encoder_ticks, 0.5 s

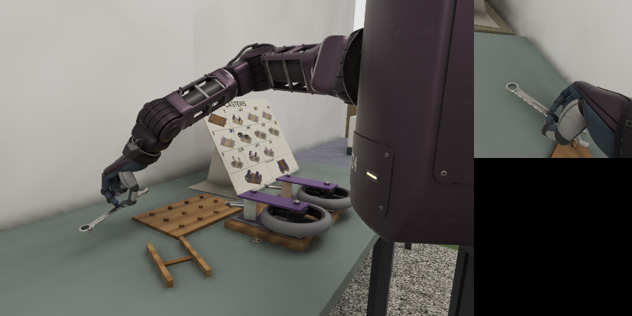R joints 103 63 -124 113 46 -57 88, 506 -282 72, 1 3 -100, 95 -32 0, 4, tips 15 26 91, 15 47 92, 6 38 53, -8 36 47, -18 36 43. Torso joints 643. Base. Camera 222 322 307, 8 -98 -21, -100 -8 1
3220,2770,636,3339,2566,1396,3051,4,15,26,91,15,47,92,6,38,53,-8,36,47,-18,36,43,643,0,0,2048

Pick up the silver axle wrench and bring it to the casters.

3224,2772,637,3340,2571,1393,3047,1,16,33,87,16,41,89,6,38,53,-8,35,48,-18,36,43,682,0,0,2048
